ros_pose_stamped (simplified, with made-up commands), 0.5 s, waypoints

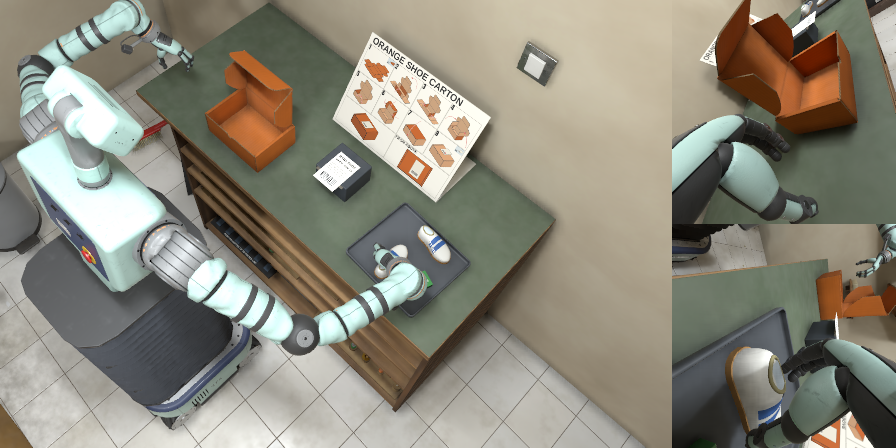R 501 -474 38, 53 2 -85, -2 100 1, 64, tips 12 0 105, 17 78 106, 3 77 105. L 467 352 162, 0 1 -100, -65 76 0, 52, tips 13 -7 104, 18 -72 105, 3 -72 105. Base. Camera -123 -795 1503, 36 30 -88, 70 -72 4
right_pose: {position: {x: 0.5014, y: -0.4735, z: 0.0378}, orientation: {x: -0.010, y: 0.961, z: 0.007, w: 0.275}}
right_gripper: {position: 0.0643}
right_thumb: {thumb_x: 0.0125, thumb_y: 0.0005, thumb_z: 0.1048}
right_index: {index_x: 0.0175, index_y: 0.0775, index_z: 0.1056}
right_middle: {middle_x: 0.0031, middle_y: 0.0773, middle_z: 0.1053}
left_pose: {position: {x: 0.4668, y: 0.3520, z: 0.1615}, orientation: {x: -0.346, y: 0.938, z: 0.003, w: 0.002}}
left_gripper: {position: 0.0523}
left_thumb: {thumb_x: 0.0128, thumb_y: -0.0068, thumb_z: 0.1044}
left_index: {index_x: 0.0178, index_y: -0.0716, index_z: 0.1051}
left_middle: {middle_x: 0.0030, middle_y: -0.0719, middle_z: 0.1052}
base: {forward: 0.0000, left: 0.0000, turn_left: 0.000}

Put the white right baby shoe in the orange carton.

right_pose: {position: {x: 0.5012, y: -0.4732, z: 0.0216}, orientation: {x: -0.010, y: 0.961, z: 0.005, w: 0.275}}
right_gripper: {position: 0.0599}
right_thumb: {thumb_x: 0.0127, thumb_y: 0.0028, thumb_z: 0.1049}
right_index: {index_x: 0.0176, index_y: 0.0754, index_z: 0.1056}
right_middle: {middle_x: 0.0032, middle_y: 0.0757, middle_z: 0.1053}
left_pose: {position: {x: 0.4667, y: 0.3520, z: 0.1616}, orientation: {x: -0.346, y: 0.938, z: 0.002, w: 0.002}}
left_gripper: {position: 0.0522}
left_thumb: {thumb_x: 0.0129, thumb_y: -0.0069, thumb_z: 0.1044}
left_index: {index_x: 0.0178, index_y: -0.0717, index_z: 0.1051}
left_middle: {middle_x: 0.0030, middle_y: -0.0718, middle_z: 0.1051}
